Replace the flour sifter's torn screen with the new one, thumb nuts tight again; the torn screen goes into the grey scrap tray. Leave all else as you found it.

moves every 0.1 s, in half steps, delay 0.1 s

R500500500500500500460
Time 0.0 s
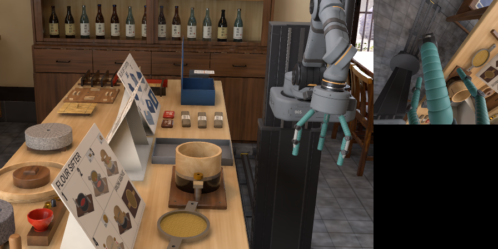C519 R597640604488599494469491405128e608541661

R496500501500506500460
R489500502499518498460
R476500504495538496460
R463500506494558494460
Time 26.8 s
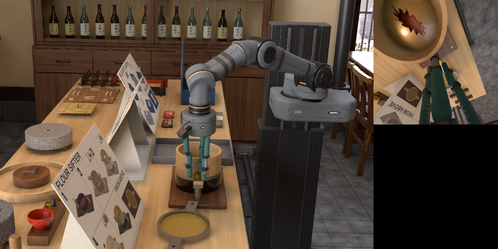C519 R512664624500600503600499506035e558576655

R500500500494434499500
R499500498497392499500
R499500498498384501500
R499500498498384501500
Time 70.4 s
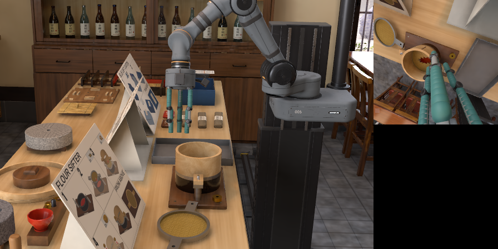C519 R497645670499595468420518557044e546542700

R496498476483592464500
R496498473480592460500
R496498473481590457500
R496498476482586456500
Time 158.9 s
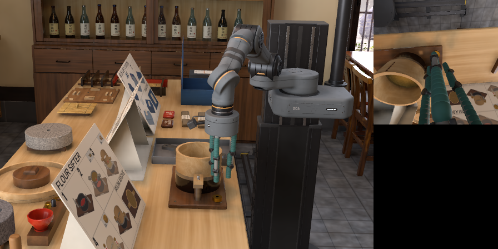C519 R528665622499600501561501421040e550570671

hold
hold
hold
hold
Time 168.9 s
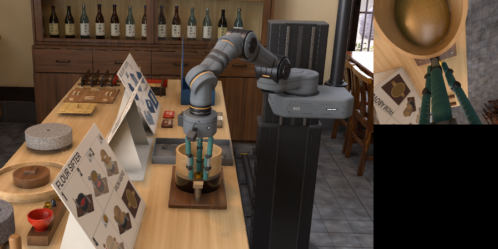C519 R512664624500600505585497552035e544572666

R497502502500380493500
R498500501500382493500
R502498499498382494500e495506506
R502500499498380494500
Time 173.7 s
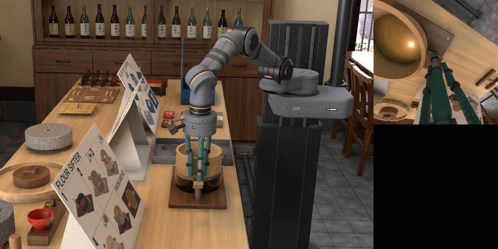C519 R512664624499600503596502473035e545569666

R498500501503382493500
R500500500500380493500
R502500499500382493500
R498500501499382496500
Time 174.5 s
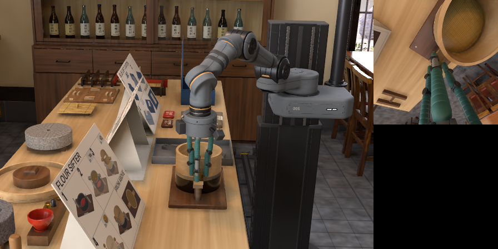C519 R512665624500600505506495600035e544573666

R500500500499382496500e496506505
R498500501500382493500
R498500501502382492500
R500500500501382494500
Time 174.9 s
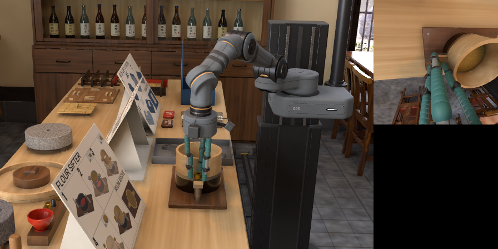C519 R511664624499600505426496567035e543573667

R500502500501382494500
R498500501500382493500
R500500500500382493500
R500500500501380494500
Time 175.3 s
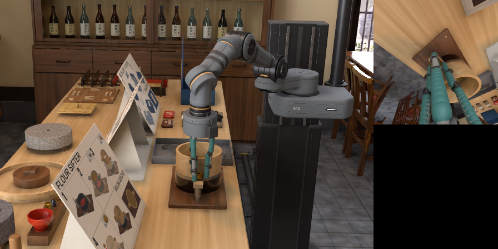C519 R511664624500600505401500484035e543574667

R503500501501380494500
R502500499500380493500e496508505
R498500501497382495500
R497500502493398497487
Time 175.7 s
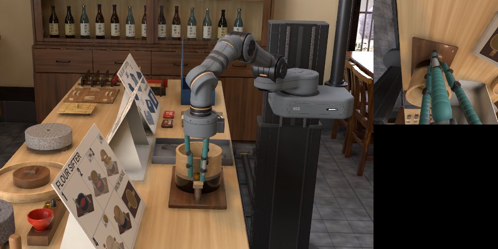C519 R512664624500600505451504413035e543574668

R501500502492482498500
R502500499494570499500
R500500500497614499500
R501500502500622500500
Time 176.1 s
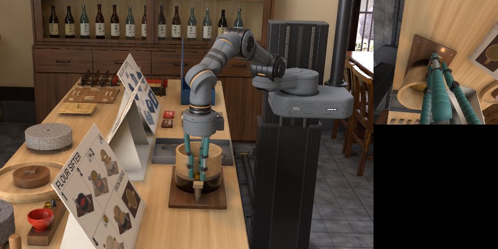C519 R512665624500600500447500415028e542572671

R501500502500622500500e500500500
R501500502500618500492
R500500500500618500500
R500500500500620500500
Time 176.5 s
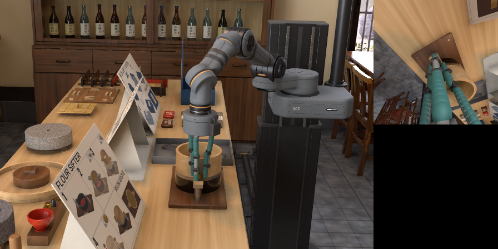C519 R512665624499600500401499489027e543571671

R502500499500620500500
R502500499500618500500
R502500499500618500500e501500502
R502500499500620500500
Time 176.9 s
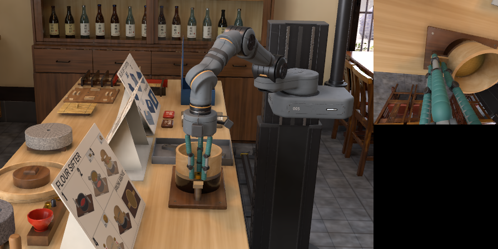C519 R512665624499600500429499571027e543570670

R500500500500620500500
R502500499500618500500
R502500499500618500500
R500500500500620500500
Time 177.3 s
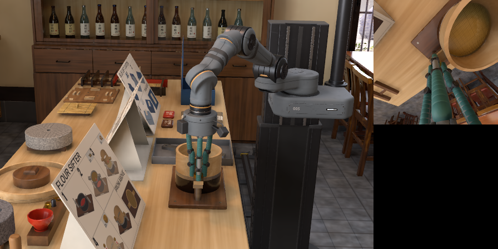C519 R512665624499600500511500599027e543570669

R499500498500620500500
R499500498500618500500
R499500498498618501500e499498503
R499500498500618500500
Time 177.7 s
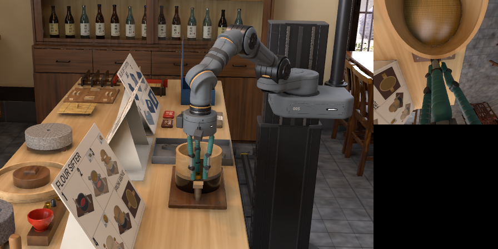C519 R512665624500600500585500553027e544569668

R499500498500618500500
R499500498500618500500
R499500498500620500500
R499500498500612500500
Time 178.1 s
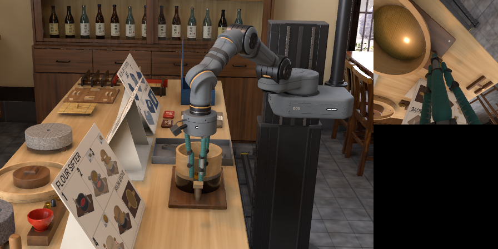C519 R512665624500600500595500467027e544569668

R499500498500568500500
R500500500500524500500
hold
hold
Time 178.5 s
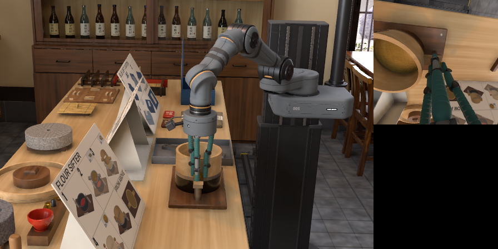C519 R512665624500600500573500431027e545568667

R500500500503450501510
R499500498506400498508
R499500498508384497500
R500500500507382496500
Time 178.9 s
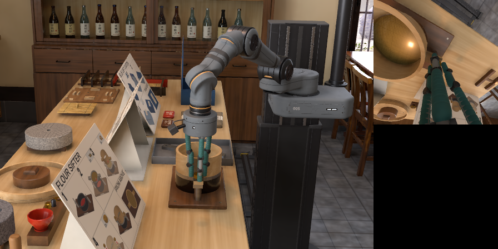C519 R512665624500600503596501472035e545570666

R501500502504380495500
R498500501501380494500
R500500500500380493500e494506509
R500500500500380493500
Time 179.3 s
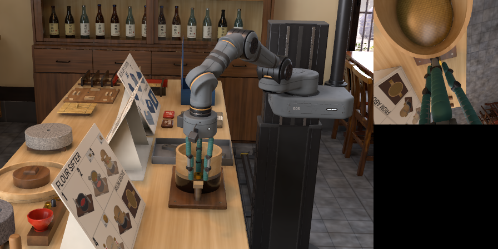C519 R512665624499600506582497558035e545572665

R500500500500382493500
R500500500500380493500
R500500500498382494500
R500500500498380494500
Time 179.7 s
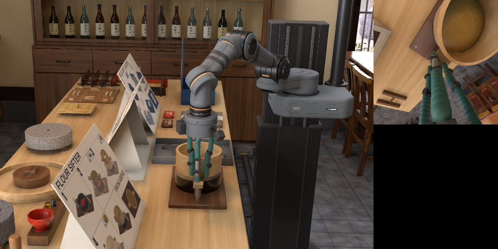C519 R512665624499600505506495600035e544573666

R500500500500382493500
R500500500501382494500
R500500500501382494500e496508505
R500500500500382493500
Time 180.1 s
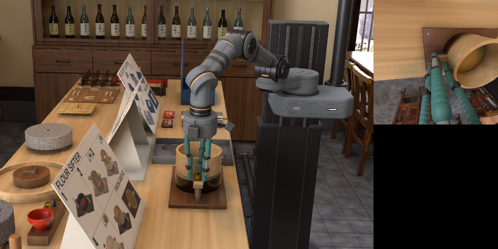C519 R512665624499600505425496567035e544573667

R498500501500382493500
R500502500501382494500
R502500499501382494500
R501500502501380494500
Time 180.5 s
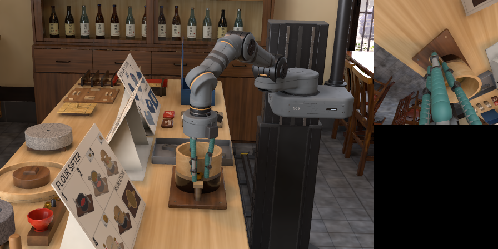C519 R512665624499600505401500484035e543574667

R500500500500382493500
R500500500500382493500
R500500500497382495500e496500512
R501500502493398497487
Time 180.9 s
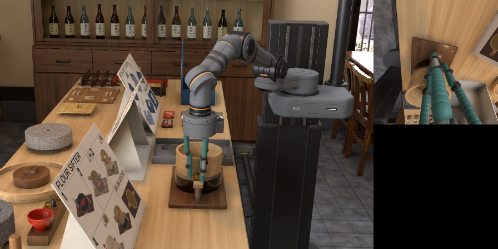C519 R512665624500600504451504413035e543574667

R499500503493482500500
R500500500496570501500
R502500499497612499500
R500500500500620500500
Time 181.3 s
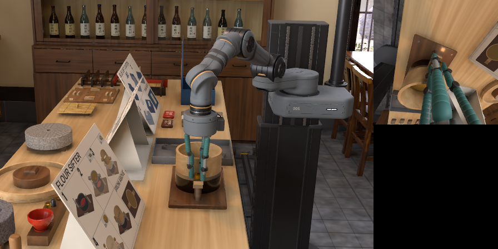C519 R512665624499600500447500415028e543572671

R500500500500620500500
R500500500500620500491e499500503
R500500500500620500500
R500500500500618500500
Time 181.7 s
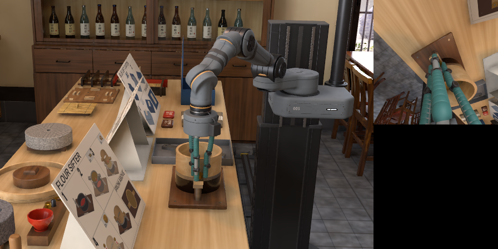C519 R512665624499600500401499489027e543571670

R500500500500620500500
R500500500500618500500
R500500500500618500500
R500500500500620500500
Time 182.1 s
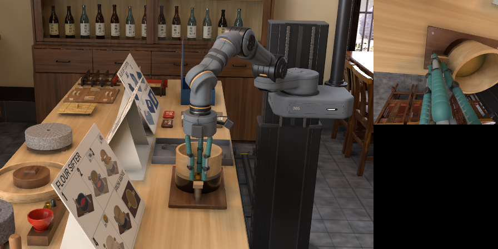C519 R512665624500600500429500570027e543571670

R500500500500620500500e501498502
R500500500500620500500
R500500500500620500500
R500500500500618500500
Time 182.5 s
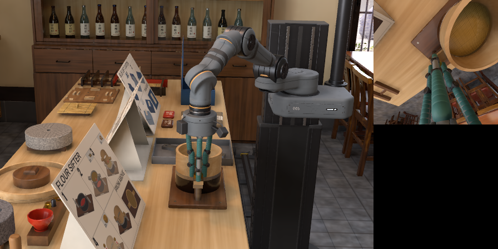C519 R512665624500600500512500599027e543570669

R500500500500618500500
R500500500500620500500
R500500500500618500500e501498502
R502500499500618500500
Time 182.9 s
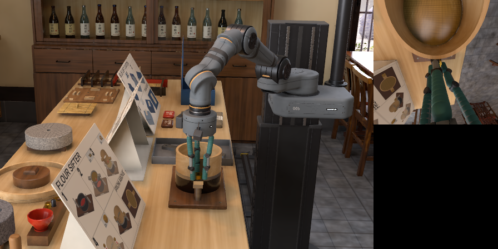C519 R512665624500600500585500553027e544569668

R500500500500618500500
R502500499500620500500
R502500499500618500500
R501500497500610500500
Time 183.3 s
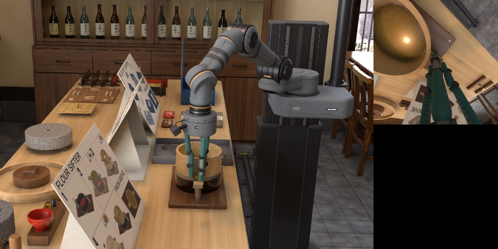C519 R512665625500600500594500467027e545568668

R499500498500568500500
R499500498500526500500
hold
hold
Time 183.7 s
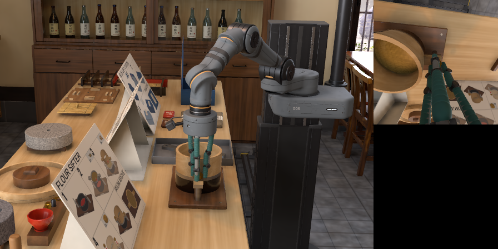C519 R512665625499600500572500431027e545568667

R501500497504452499510
R501500497508404497508
R501500497508386497500
R498500501505386497500
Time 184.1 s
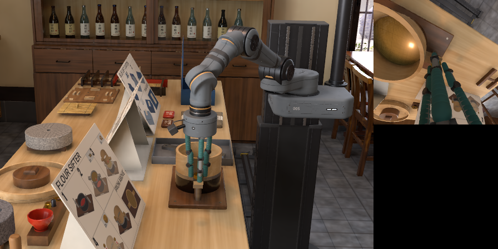C519 R512665624500600503595501470035e545570666

R501500502502388496500
R498500501501390494500e493508507
R500500500500388493500
R498500501500388493500
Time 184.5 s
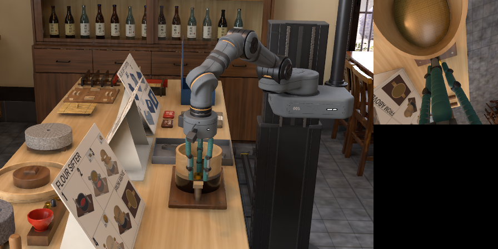C519 R512665624499600505586498551035e545572665

R500500500500388493500
R502500499499386496500
R500500500499386496500
R500500500500388493500
